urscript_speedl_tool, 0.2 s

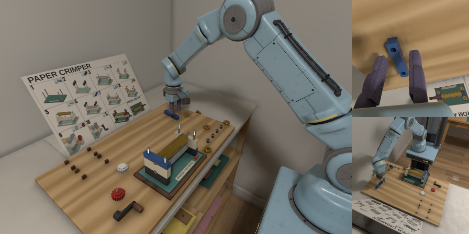R -4 401 707, 0 100 0, -70 0 -72, 31. Camera 1277, 1 52 85, 100 -2 0

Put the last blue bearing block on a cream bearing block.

speedl(in_tool([-0.028, -0.049, 0.040, 0.01, -0.02, 0.02]), a=5)
rq_move(145)
